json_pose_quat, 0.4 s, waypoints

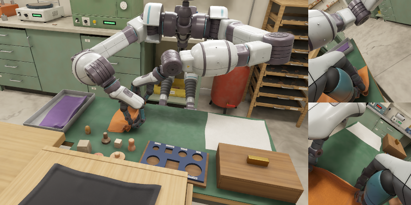R 791 -162 26, -1 -2 -100, 7 100 -2, 0, tips 22 50 151, 30 69 154, 6 70 153. L 636 -152 33, 1 -5 -100, 7 100 -5, 0, tips 11 -58 149, 30 -61 152, 6 -74 157. Camera 1501 22 576, -84 -11 -53, -15 99 3
{"right": {"position": [0.791, -0.162, 0.026], "rotation": [0.003, -0.035, -0.999, 0.012], "gripper": 0.000, "thumb": [0.022, 0.050, 0.151], "index": [0.030, 0.069, 0.154], "middle": [0.006, 0.070, 0.153]}, "left": {"position": [0.636, -0.152, 0.033], "rotation": [0.004, 0.036, 0.999, -0.027], "gripper": 0.000, "thumb": [0.011, -0.058, 0.149], "index": [0.030, -0.061, 0.152], "middle": [0.006, -0.074, 0.157]}}

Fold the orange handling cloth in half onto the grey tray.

{"right": {"position": [0.790, -0.172, 0.055], "rotation": [0.003, -0.029, -0.999, 0.012], "thumb": [0.023, 0.061, 0.147], "index": [0.030, 0.060, 0.150], "middle": [0.006, 0.067, 0.152]}, "left": {"position": [0.636, -0.162, 0.057], "rotation": [0.005, 0.032, 0.999, -0.023], "thumb": [0.023, -0.069, 0.147], "index": [0.029, -0.057, 0.150], "middle": [0.007, -0.061, 0.151]}}
